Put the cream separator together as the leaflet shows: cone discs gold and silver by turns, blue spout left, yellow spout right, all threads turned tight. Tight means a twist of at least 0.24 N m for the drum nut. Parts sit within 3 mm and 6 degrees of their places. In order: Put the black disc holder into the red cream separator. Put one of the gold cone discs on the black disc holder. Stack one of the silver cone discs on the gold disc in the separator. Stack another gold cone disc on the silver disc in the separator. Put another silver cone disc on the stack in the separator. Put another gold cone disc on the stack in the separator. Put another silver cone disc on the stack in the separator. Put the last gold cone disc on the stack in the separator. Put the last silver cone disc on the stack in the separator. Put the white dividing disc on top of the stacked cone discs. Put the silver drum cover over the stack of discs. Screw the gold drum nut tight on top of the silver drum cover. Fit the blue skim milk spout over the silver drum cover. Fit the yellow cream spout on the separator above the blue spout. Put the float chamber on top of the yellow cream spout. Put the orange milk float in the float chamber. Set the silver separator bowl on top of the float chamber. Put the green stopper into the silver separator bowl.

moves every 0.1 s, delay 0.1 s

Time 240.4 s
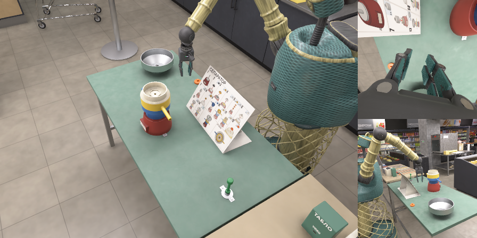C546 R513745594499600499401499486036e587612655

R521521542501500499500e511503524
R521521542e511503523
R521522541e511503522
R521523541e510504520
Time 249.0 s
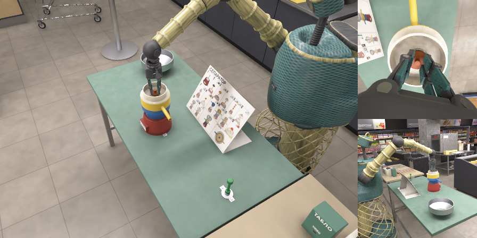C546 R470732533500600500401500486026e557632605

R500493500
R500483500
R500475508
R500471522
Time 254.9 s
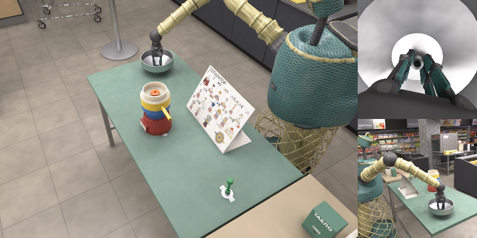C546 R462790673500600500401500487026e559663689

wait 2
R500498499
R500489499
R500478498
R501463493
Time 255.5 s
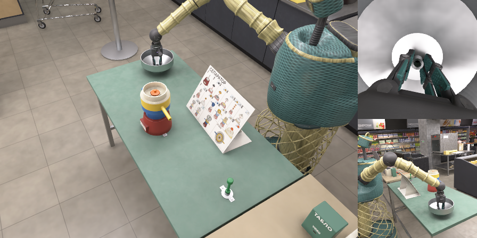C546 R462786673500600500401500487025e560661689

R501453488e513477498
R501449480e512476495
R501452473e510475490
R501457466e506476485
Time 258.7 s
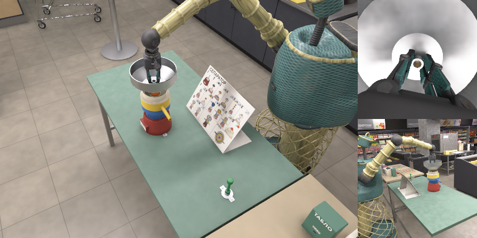C546 R470719533500600500401500487025e561629605

R500504501
hold
hold
hold
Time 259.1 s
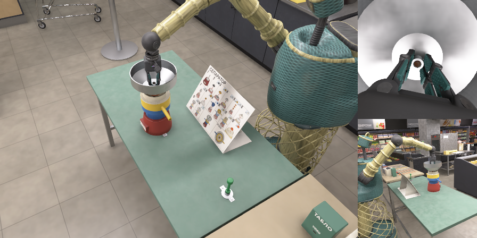C546 R470720533500600500401500487025e560629605

hold
hold
R501499500
R501499501
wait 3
R501503500
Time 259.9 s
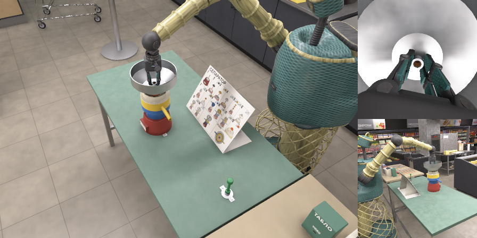C546 R470720533500600500401500487025e560629605

R501507500
R500508499
R500507499e496504502
R501505500
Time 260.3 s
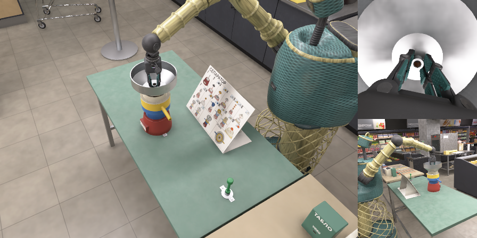C546 R470724533500600500401500487025e559630605

R501503501
hold
hold
hold
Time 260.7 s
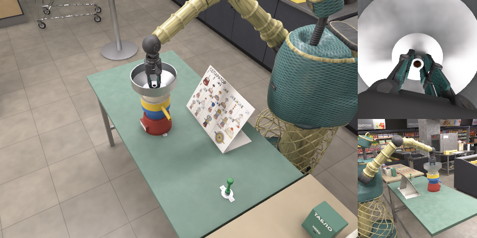C546 R470725533500600500401500487025e559630606

R500500499
hold
hold
R500500499
hold
hold
R500499500
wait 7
R500500500500500500517
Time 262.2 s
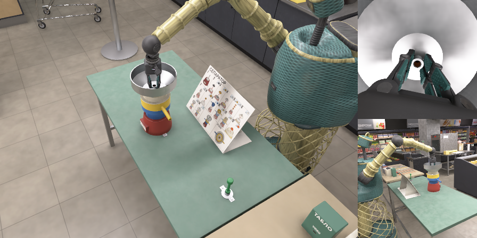C546 R470725533500600500401500487025e559630605

hold
hold
hold
R501498500
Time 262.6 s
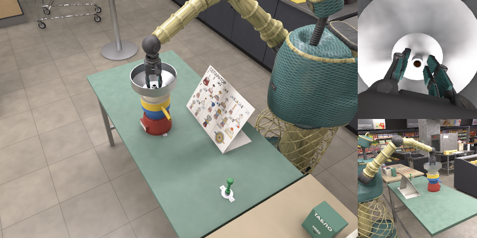C546 R470725533500600500401500487043e559630605

R501490499
R501479499
R500466499
R500456499e509490502
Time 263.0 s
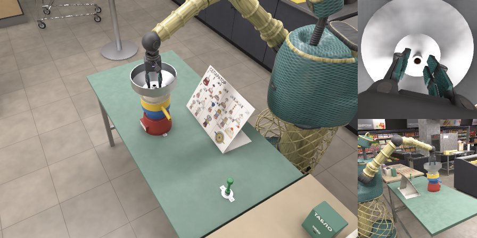C546 R470717533500600500401500487043e561628605

R501450499e509490502
R502449498e510490499
R503448497e510491496
R504448495e510492494
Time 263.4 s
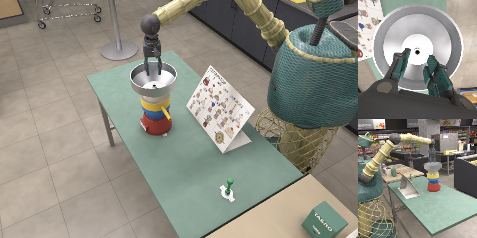C546 R471695532499600500401499487043e566623605

R505449494e509493492
R506449492e508493490
R509451488e508494487
R512454484
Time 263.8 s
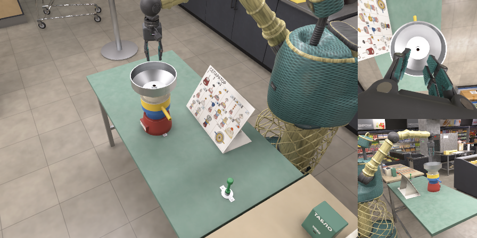C546 R474672529499600500401499487043e570620601

R518460477
R523468471
R528484464
R529500461e512495483
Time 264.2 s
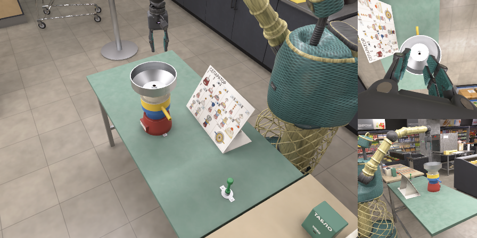C546 R483659517499600500401499487043e576617593

R529514462e510496487
R528523465
R527528466
R526530466
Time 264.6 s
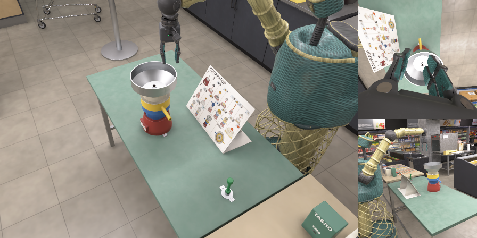C546 R496668502500600500401500487043e580616587

R526531466
R526530467e506500486
R527530468
R525530469
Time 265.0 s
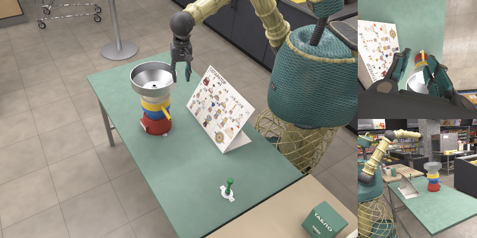C546 R507681488499600500401500487043e584615579

R524530469
R522528472
R515524481
R508518491e498504496
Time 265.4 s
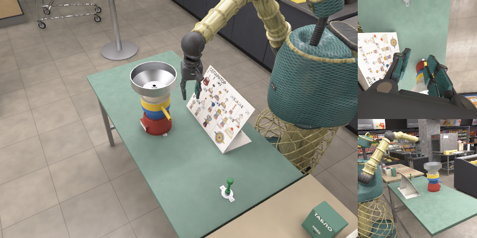C546 R516693476499600501401500487043e587617572

R503509497
hold
hold
hold
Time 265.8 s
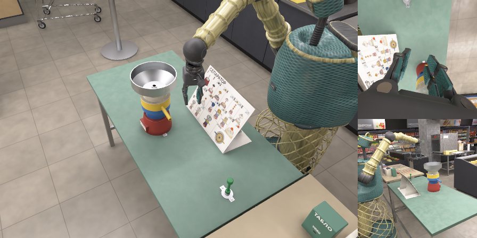C546 R517696475500600500401500487043e586618572

R500500500
Re492502506
Re488504509
hold
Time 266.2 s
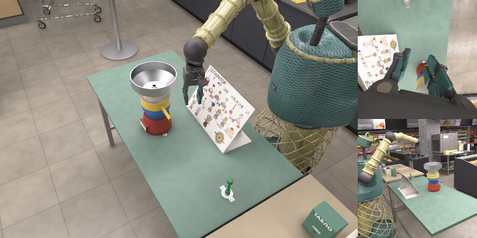C546 R517696475500600500401500487043e584618573

hold
hold
hold
hold
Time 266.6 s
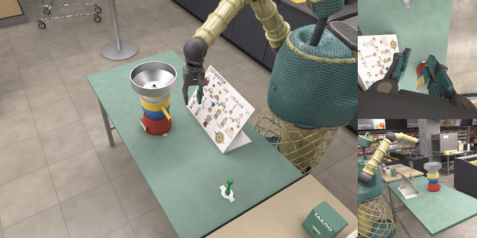C546 R517696475500600500401500487043e583619574

hold
B500500508
B500500523
R501501498 B500500540
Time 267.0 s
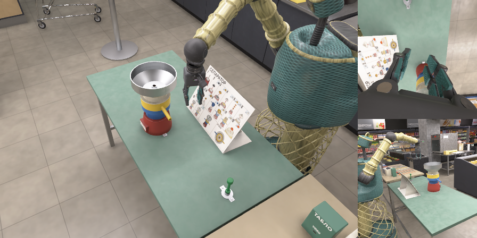C546 R519696471500600500401500484043e583619571

R501501497500499500500 B500500553
R502500498 B500500563
R501499499 B500500567
B500500567
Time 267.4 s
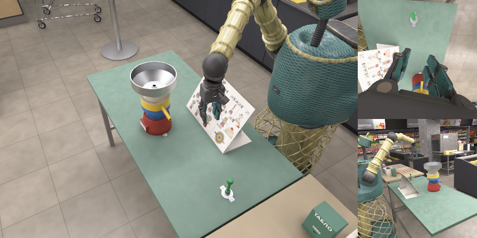C546 R540696443500600500406500466043e584619553

B500500561
B500500550
R499499502 B500500535
B500500518
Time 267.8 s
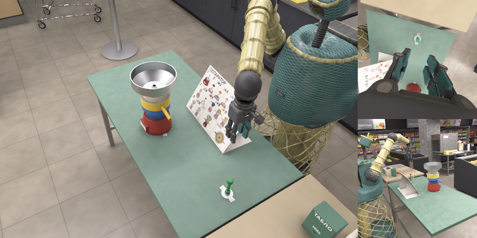C546 R560696422500600500412500452043e588619538

R499500502
R498500502
hold
hold
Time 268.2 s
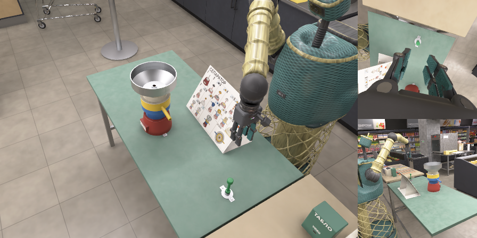C546 R561696422500600500413500451043e588619538

hold
hold
R500509500500497500504
R500521500500493500500
R500534500500489500500
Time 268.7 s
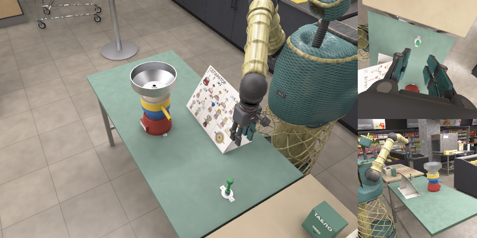C546 R561699422500600500414500448047e586620537

R499542501500486500500e484511497
R500548501500485500500e481515496
R500550501500484500500e482516494
R500551500500484500500e482517493
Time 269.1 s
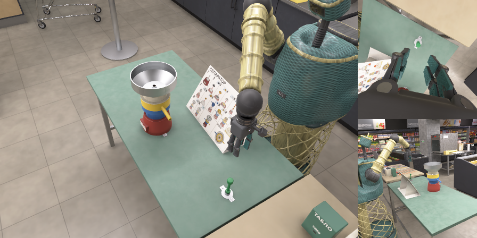C546 R561717422500600500427500432047e579626535

R500550500500484500500e482519492
R499550501499484500500e483520492
R499550501499484500500e483521492
R500548501500485500500e484521491
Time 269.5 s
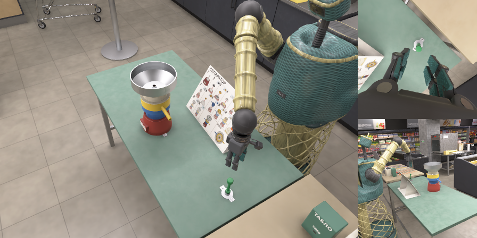C546 R560740422500600500446500416047e572634531

R500544500500486500500e486521490
R500533500500489500500e490516493
R500521501500492501500e493511496
R500510501e497505499
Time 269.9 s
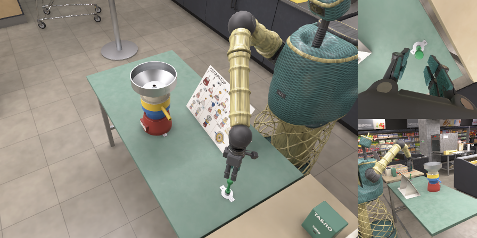C546 R560756422500600501462501407047e567642528

R500504500499499500500e499502500
R500501500
R500500500500500500500
hold
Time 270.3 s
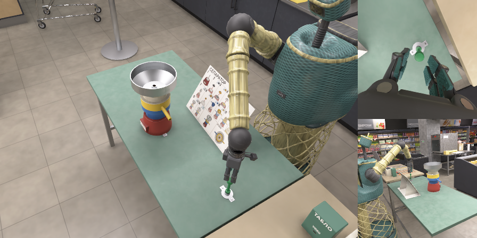C546 R560758423500600500464500407047e567642528

hold
hold
hold
R500504500
R500508499
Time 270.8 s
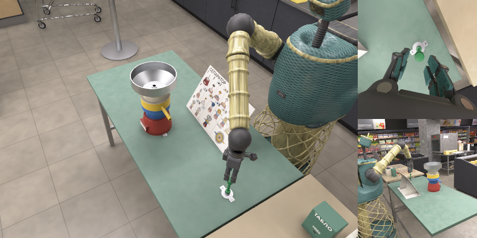C546 R560758423500600500464500407047e567643527

R500510497
R500509496
R501510497
R501511499
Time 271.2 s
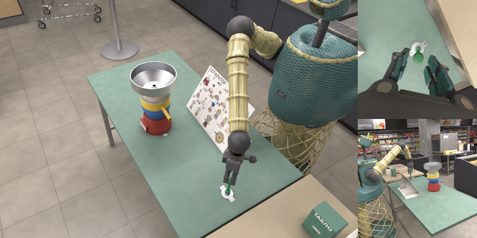C546 R560763421500600500464500407047e567645525

R501512500
R500513500
R500510500
R500506500
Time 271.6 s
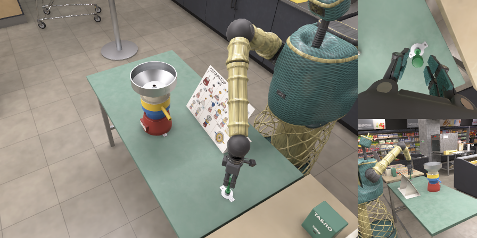C546 R560768421500600500464500407047e567647523

Re496502501
hold
hold
R500500500500500500464
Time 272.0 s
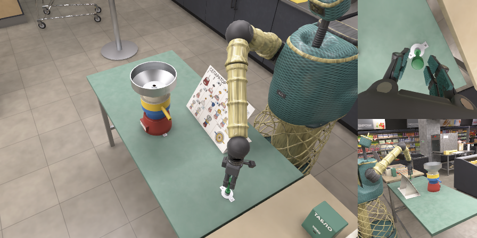C546 R560769421500600500464500407047e566648523

hold
hold
hold
hold
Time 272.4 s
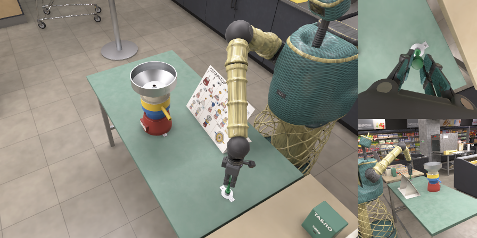C546 R560769421500600500464500407025e566648523

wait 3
R500498500
R500489500
R500477500
R500463501
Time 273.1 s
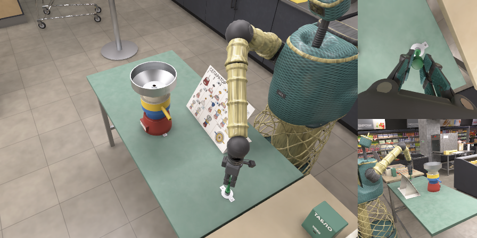C546 R560766421500600500464500407025e566646525

R498452503e503479517
R493448509e500478523
R487449516e498477527
R484452521e496478530
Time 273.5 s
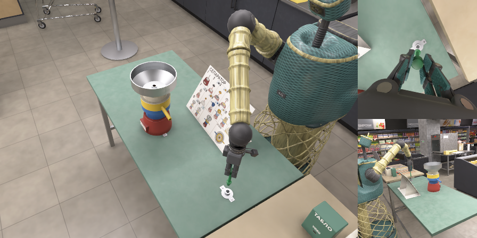C546 R558746424500600500464499407025e567636534

R480455525e495479532
R477459529e494480534
R475460531e493482535
R475462532e493484535
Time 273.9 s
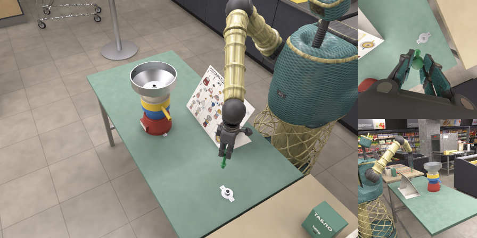C546 R549727435500600499464499407025e564627549

R475462532e494485535
R475462532e495487534
R474462532e496488533
R474462532e496489532
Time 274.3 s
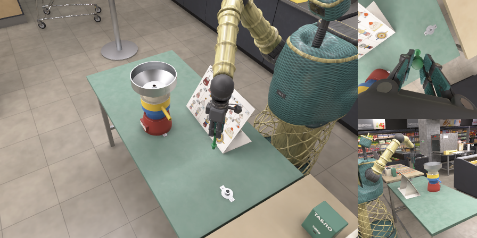C546 R538710449500600500464500407025e562621564

R474462532e497490531
R474463532e498492530
R475462531e498493529
R475462531e499494527
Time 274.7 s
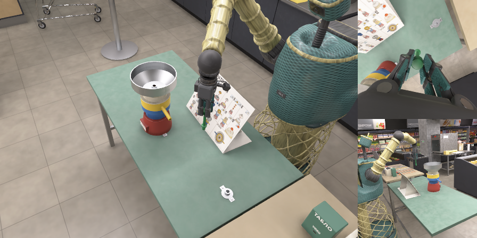C546 R527694462500600499464500407025e560617578

R475462532e499494526
R475462532e499495524
R475462531e500496523
R475463532e500497521
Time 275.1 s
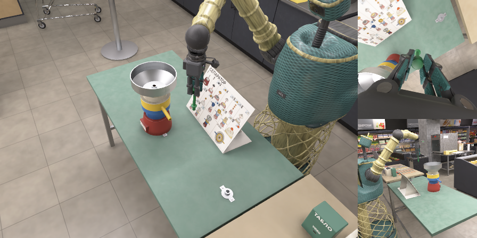C546 R516677476500600500464500407025e560615589

R475464532e499498519
R473465533e499499518
R473466534e499500517
R472467535e498501516
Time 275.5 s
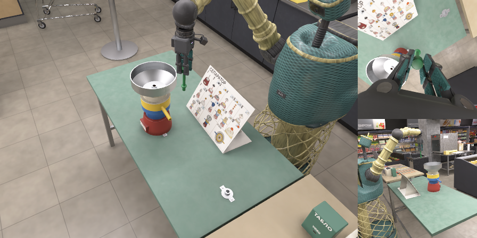C546 R505662490501600500464500407025e559614598

R472469536e497501515
R471473537e496502515
R470478538e495504514
R468484540e493506516
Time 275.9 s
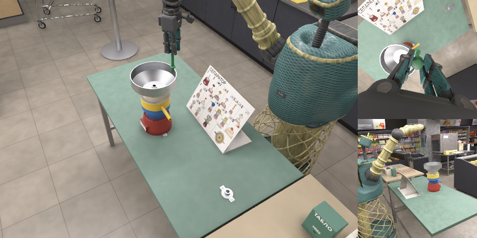C546 R492649506501600500464500407025e557615605

R467493541e492507518
R468508540e490509521
R471522537e489512524
R477536529e489513526
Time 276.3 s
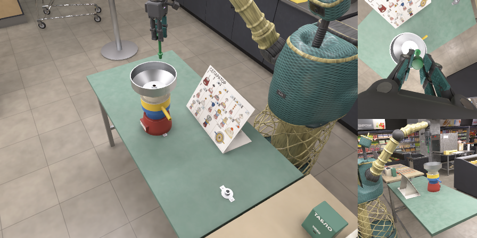C546 R478649523501600500464500407025e553620614

R483545521e489513525
R489551514e490513522
R493552509e490513519
R497552505e491513516
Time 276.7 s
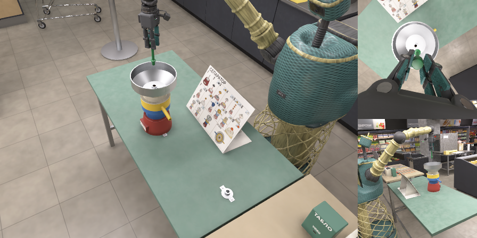C546 R471669532500600500464500407025e548625623

R498548503e491512513
R500535501
R501520500
R501509500
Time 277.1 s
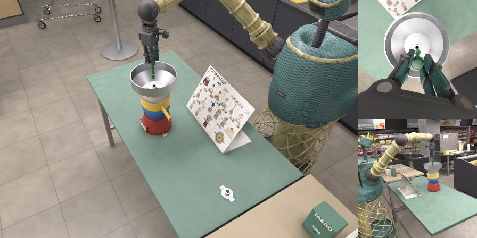C546 R470687533501600500464500407025e545629627

R501504500
R500503500
R500503500
hold
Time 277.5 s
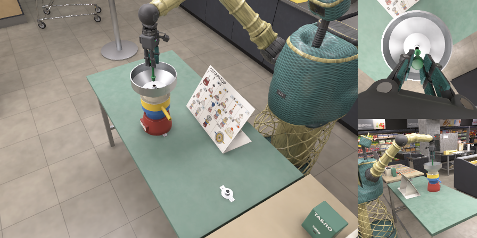C546 R470689533500600500464500407025e545629627

R501500499
R501500499
hold
R500500500
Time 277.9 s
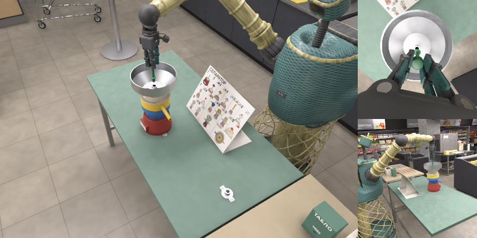C546 R470690533500600500464500407025e545629627

hold
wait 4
R501499498
hold
hold
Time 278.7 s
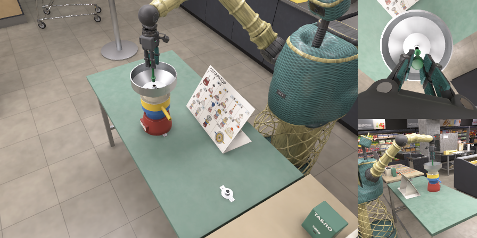C546 R470690533500600500464500407025e545629627

hold
hold
R501504501
R501508502
R501510502
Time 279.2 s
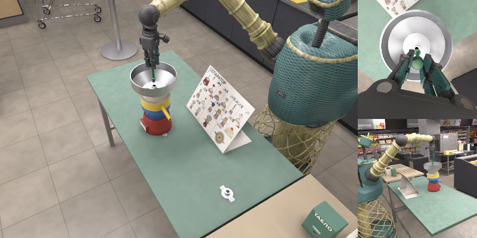C546 R470691533500600500464500407025e544630627

R500510501
R501513500e496506503
R501516499e495507504
R500517499
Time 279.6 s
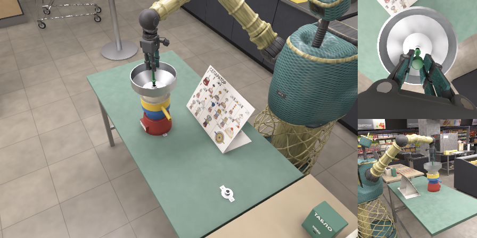C546 R470697533500600500464500407025e543632629

R500515499
R501511499
R501505500
hold
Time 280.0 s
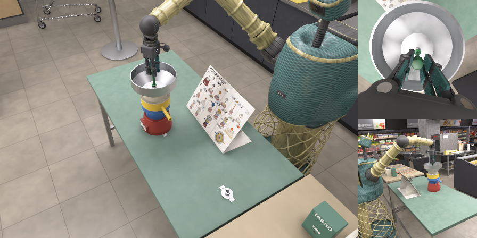C546 R470702533500600500464500407025e542632629

R500501500
hold
hold
R500500500
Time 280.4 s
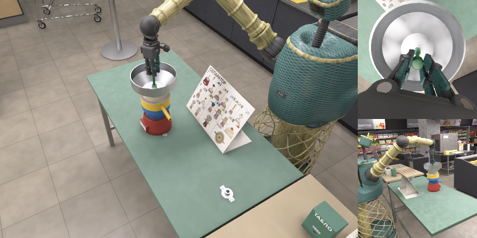C546 R470702533500600500464500407025e542632629

hold
hold
hold
R501500499500500500521
hold
